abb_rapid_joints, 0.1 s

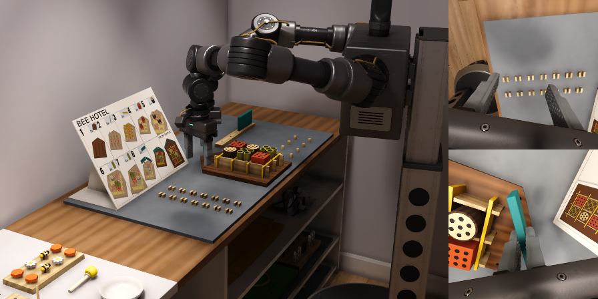R joints 98 -9 -125 58 -63 25 -130, 608 -20 856, 0 0 -100, 94 34 0, 9. L joints 117 45 -121 105 -74 15 27, 510 362 959, 0 0 -100, 87 -50 0, 68. Torso joints 697. Base. Camera -35 2057 1681, 25 -90 -36, -96 -27 0
T_ROB_R: MoveAbsJ [98.3,-8.6,-124.7,58.2,-62.7,25.3,-129.6], vmax, fine, tool0;
T_ROB_R: g_MoveTo 8.8;
T_ROB_L: MoveAbsJ [116.8,45.4,-121.5,105.0,-73.8,14.7,26.6], vmax, fine, tool0;
T_ROB_L: g_MoveTo 67.5;
Set_torso [697.4];
Set_base [0.0,0.0,0.0];

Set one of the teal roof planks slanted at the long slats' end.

T_ROB_R: MoveAbsJ [96.5,-9.4,-125.6,56.8,-61.5,24.5,-129.9], vmax, fine, tool0;
T_ROB_R: g_MoveTo 0.3;
T_ROB_L: MoveAbsJ [116.8,45.4,-121.4,105.1,-73.8,14.7,26.7], vmax, fine, tool0;
